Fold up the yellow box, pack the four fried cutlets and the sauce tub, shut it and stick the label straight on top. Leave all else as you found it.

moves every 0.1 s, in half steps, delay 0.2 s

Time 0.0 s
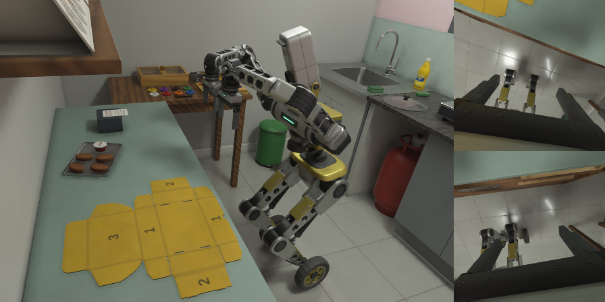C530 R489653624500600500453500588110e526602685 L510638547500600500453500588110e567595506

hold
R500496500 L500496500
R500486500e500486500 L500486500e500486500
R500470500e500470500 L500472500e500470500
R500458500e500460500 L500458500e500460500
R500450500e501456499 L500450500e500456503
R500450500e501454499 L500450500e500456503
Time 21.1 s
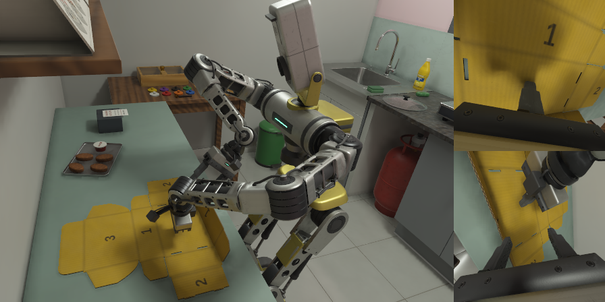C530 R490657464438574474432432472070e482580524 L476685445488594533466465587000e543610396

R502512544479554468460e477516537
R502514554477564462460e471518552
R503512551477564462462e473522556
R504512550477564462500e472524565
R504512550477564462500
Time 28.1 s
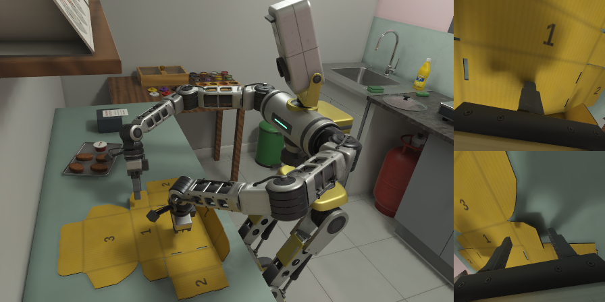C530 R438681476515592464479538590071e468618555 L475685444486594532466465587000e543611395

R510466472499496501500
R515462460496494501500
R512476468
hold
hold
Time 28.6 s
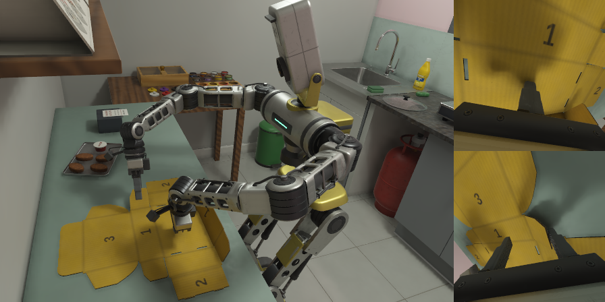C530 R441674468514592463476540589071e468616551 L475685444486594532466465587000e543611395

R497502500
R499502499499498501465
R506496489496488504500
R513494475494482505500
R518500457496486504500
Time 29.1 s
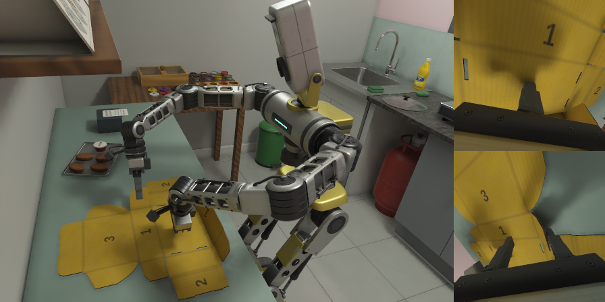C530 R442673467514591462474541588047e468615550 L475685444486594532466465587000e543611395

R520510447e504500459
R519524446e504504451
R516538454
R509544468
R506542479
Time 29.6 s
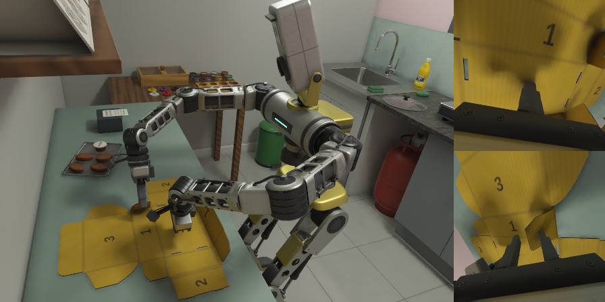C530 R447675455515591461466542584036e469616542 L475685444486594532466465587000e543610396

R501528489
R497508497
R492482509504500502500
R487460525511500504500
R480458544519500507500
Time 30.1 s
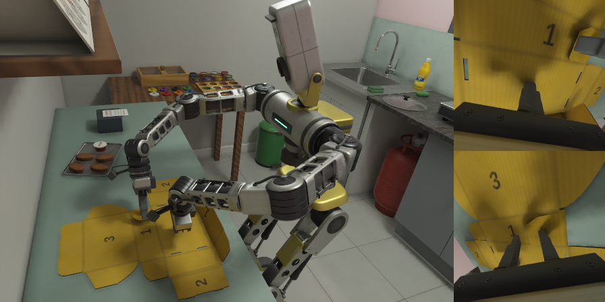C530 R449681452515591461466542584036e471620537 L475685444486594532466465587000e543611395

R478466554522500507500
R489456547515500505500e497456527
R501444537
R503462521
R500488506
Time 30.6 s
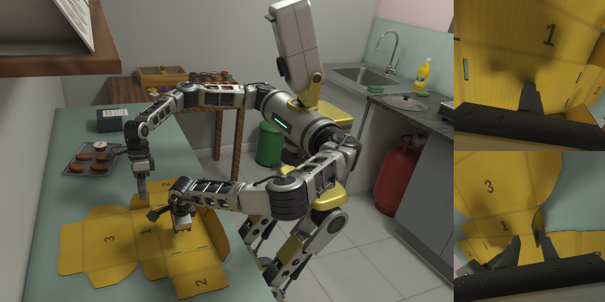C530 R445668463510596474464527589036e469610542 L475685444486594532466465587000e543610395

hold
hold
hold
R497504500500500500464 L503474500497498497500e500480500
R504504496 L506424492497496497500e510452494
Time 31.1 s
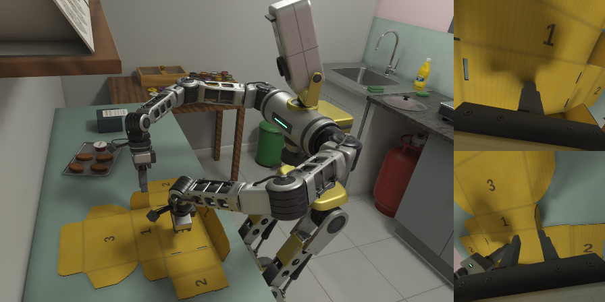C530 R446665465510596474464527589036e469607545 L475685444486594532466465587000e543610396

R540504475497500500500 L529398466491496502500e546432473
R578506455496498498500 L566414439484496503500e575438458
R591522446495498497500 L587436436483498505500e592450453
R585544451495500497500 L600456446483498502500e596464458
R573568462495500497500 L614480463483498502500e603478462
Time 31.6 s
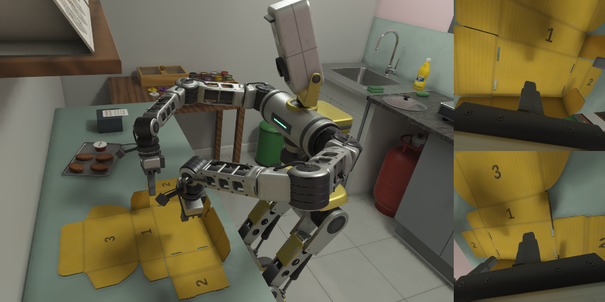C530 R457666459511596473464529588000e469607544 L485666436485596524464472589000e552599391

R560580471493500498500 L625498475486498502500
R535570485 L627512481486498502500
R510550494 L617524482487500501500
R499540499 L581564479491500502500
R499536501 L535596477495498507500
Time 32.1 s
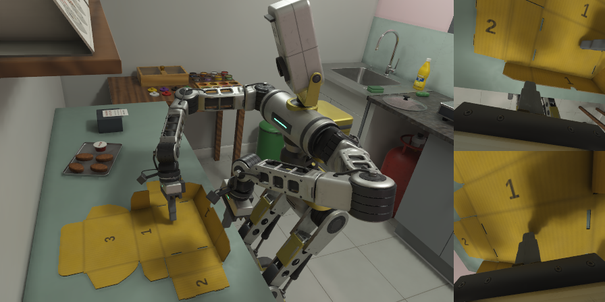C530 R472683451513594469464534587000e470615539 L516664428482598510463484591000e580595381

R499534501 L487576477497498505500
R500534503 L453536477497500505500
L436510476498500504500
L438500478
L439496485502500496500
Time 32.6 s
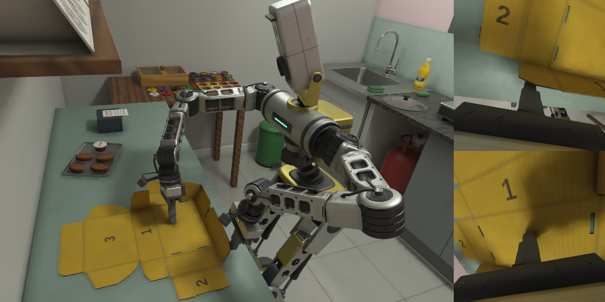C530 R472685451512594467464535587000e470617539 L517679422476597505463486592000e587603379

L437494495503502492500
L440498511506502486500
L445502522507502483500
L452508537507502481500
L463514546507502483500
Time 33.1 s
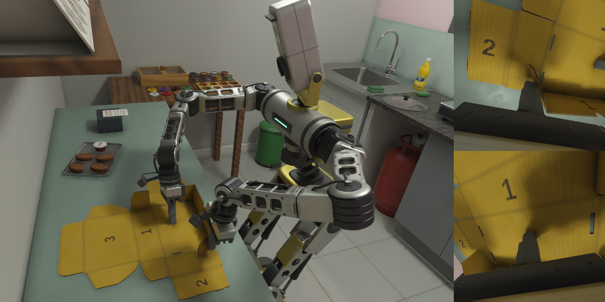C530 R472685451512594467464535587000e470617539 L502678421484598509463486592000e572601382

L478520554504502489500
L492524555503502495500
L504522547
L513518536
L512512519
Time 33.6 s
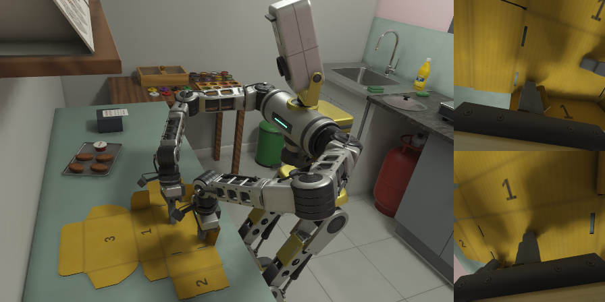C530 R472685451512594467464535587000e470617539 L496682435495599513463486592000e555603388

L503506500
L486504469
L479502444e515496492
L493500432
L508498431
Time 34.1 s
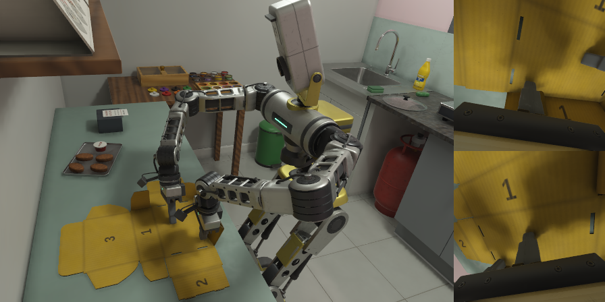C530 R472685451512594467464535587000e470617539 L496684434494599513463486592000e554604389

L508494434499500499500
L492490437496500498500
L461486438496500498500
L440486441495500497500
L456492462
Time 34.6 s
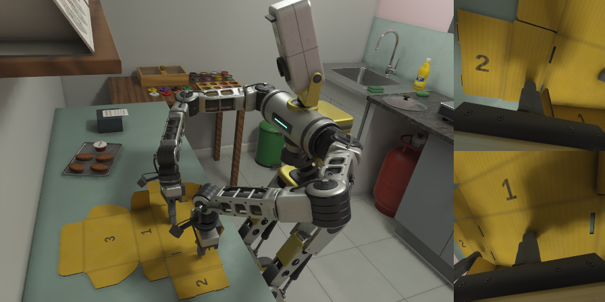C530 R472685451512594467464535587000e470618539 L496682417495599512463487592000e562604385

L482498486
hold
hold
hold
L496504498
L495506497
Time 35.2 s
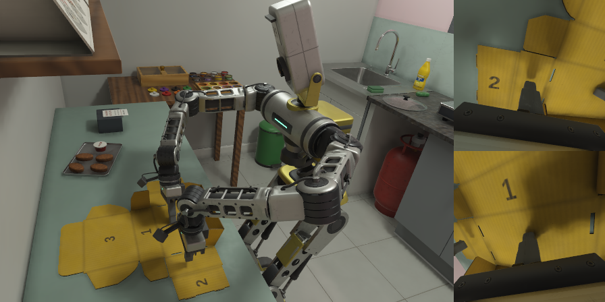C530 R472685451512594467464535587000e470618539 L489680410496599510463490592000e557604387

hold
L497506497
L497504497
hold
L495502497500500500540
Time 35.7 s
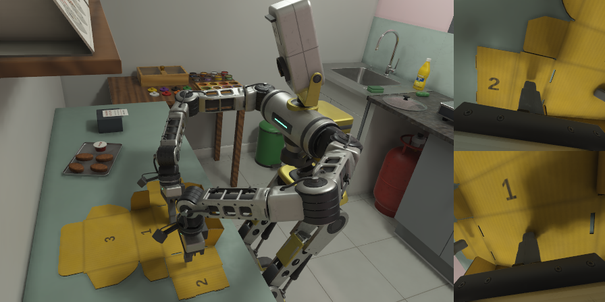C530 R472685451512594467464535587000e470618539 L488680410496599510463490592000e557605387

L468500488500498500540e477496513
R501534504 L436500479499498499540
L421500474499500499531
L421500474499500499500
L439510479
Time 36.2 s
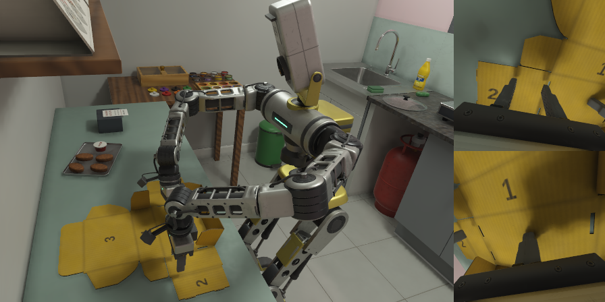C530 R472685451512594467464535587000e470617539 L480680407496600509462490592063e552605390

L461526489
L480536496
L492534499
L496524504
L494512511
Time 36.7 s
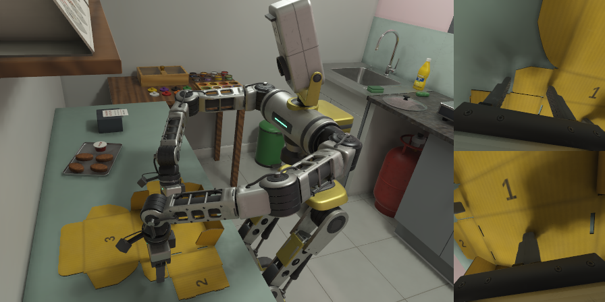C530 R472685451512594467464535586000e470617539 L469685404497600509462491592070e540611398

L491510516
R501534504 L489508521
L492504515
L494498514e500490500
L494488514508502503500
